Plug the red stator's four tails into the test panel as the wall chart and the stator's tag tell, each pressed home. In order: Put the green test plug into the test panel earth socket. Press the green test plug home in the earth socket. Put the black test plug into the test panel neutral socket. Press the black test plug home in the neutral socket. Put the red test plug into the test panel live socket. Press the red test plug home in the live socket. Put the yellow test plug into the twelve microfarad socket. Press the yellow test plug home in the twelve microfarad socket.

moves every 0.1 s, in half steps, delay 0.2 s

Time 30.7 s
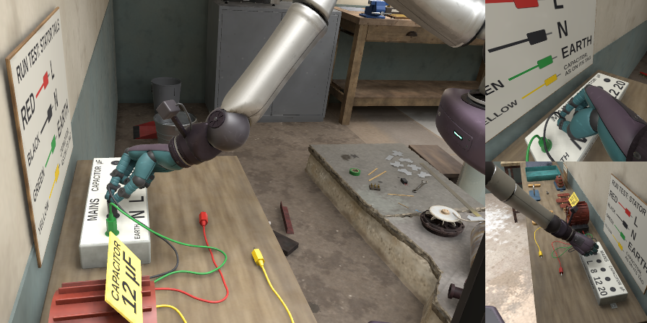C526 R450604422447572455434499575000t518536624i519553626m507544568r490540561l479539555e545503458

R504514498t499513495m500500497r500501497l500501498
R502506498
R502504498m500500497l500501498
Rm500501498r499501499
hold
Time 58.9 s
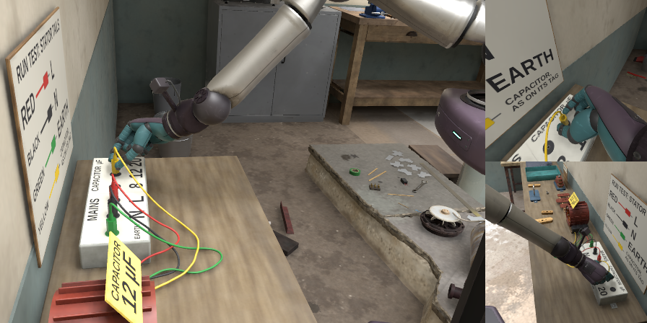C526 R440605461442571460443500582011t514529624i515564626m507544566r490542558l478541552e547508480

Rt500505500i501493500m500500502
Rt500504500i501494500
R502502500t500504500i501494499
R502506500t500503499i501494498
R504510500t500508497i501490496m500500498r500501498l500500498
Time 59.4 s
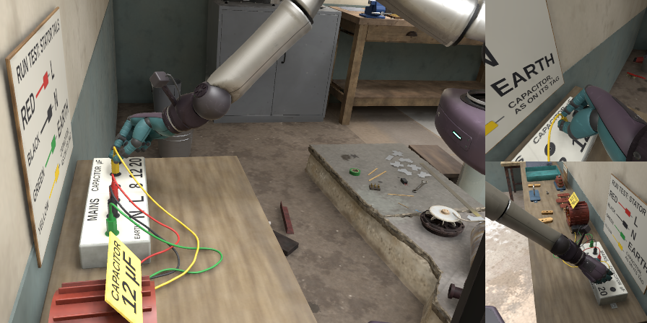C526 R440602461442571460443500582000t515535625i516555627m506544574r490540566l479539560e547506479

R506514498t501513495i502486495m500500497r500500497
R508518498t501516494i503485494m500500497r500500497l501500497
R508524496m500500497r500500497
R508528496t500514495i502485494m500500497r500500497l501501497e496524508
R506528496m500500497r500500497
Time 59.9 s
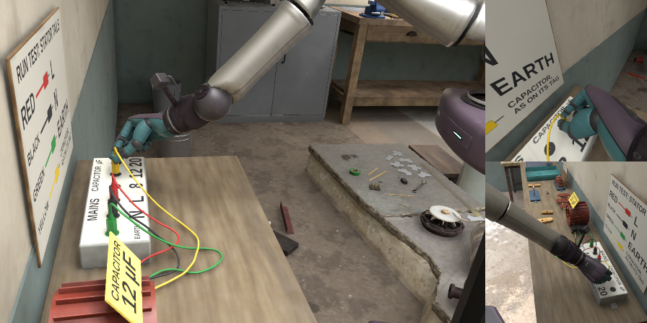C526 R440603461441570460443499582000t516536624i517553626m506544572r490540563l479539557e547507480

R506530498
R506524498i501484493m500500497r500501497l500500498
R504510498
R504504498m500500497r500501497l500500498
R502504498
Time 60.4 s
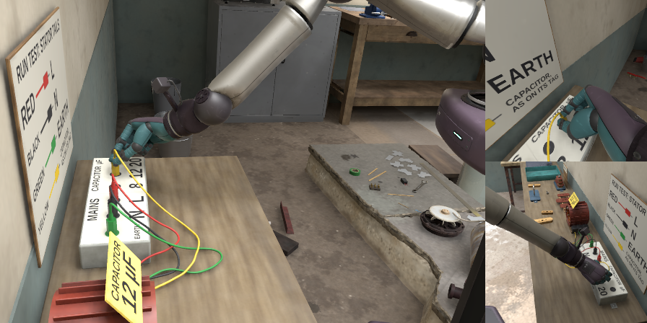C526 R440605461441570460443499582000t518536624i518553626m506544567r490540559l479540554e547509481

Ri500484494m500501497r499501499l500501499
hold
hold
Rt501513496r500501499l500501499
Rt501510497i502488495
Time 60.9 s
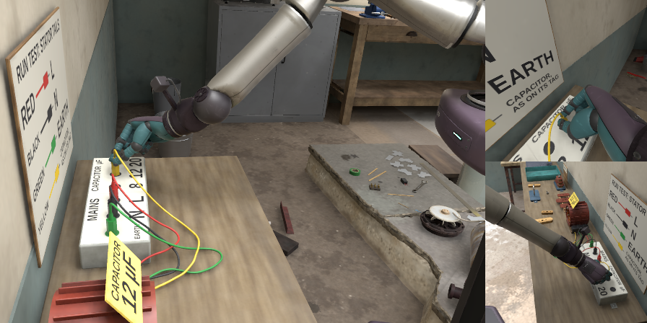C526 R440604461441570460443499582000t516536624i516553626m506545563r490542557l478541552e547508480

R504502500t501504499i501496499l501500500
R504494500t500499500i500501500r500499501l500499501
R510490506t500497500i500503500
R520484512t500495500i499505500
R534478523t499488500i498516499m500499505r500500503l500500502
R544472531t500496500i499509499m500499504r500500504l500500503
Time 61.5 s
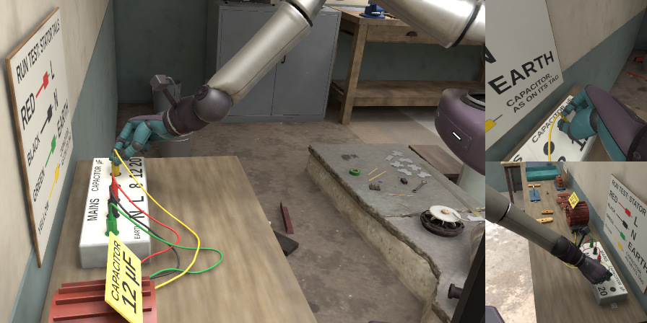C526 R441604461442571460443500582001t516534624i516556626m506545563r490541557l478541552e547507480

R555462537500498500500t499487500i499515499m500499507r500499503l501499503
R565450545500494500500t500483500i500517500m500500504r500499505l501498504
R573434551500490500500t500485500m500501504r500499505
R577424555500484500500i500508500m500500504l501499503
R573422549498480500500
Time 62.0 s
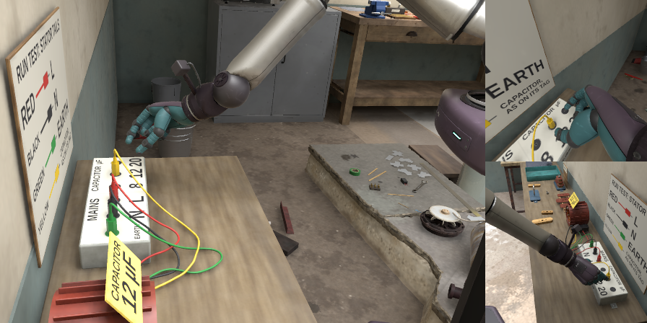C526 R452595469443571459441499581034t515513624i515581626m506544570r490540564l479539557e556496490

R563428543498478500500r500500501
R547442533498480500500m500500501l500500501
R534456523500484500500
R520472512
hold
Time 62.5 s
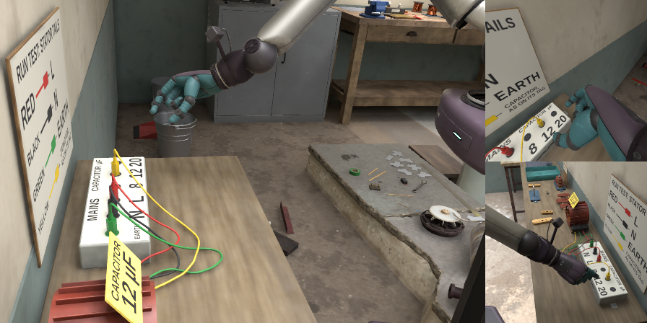C526 R463583477448570452432500573038t515510624i515583626m506543574r490540566l479539559e569486501

hold
hold
hold
hold
hold
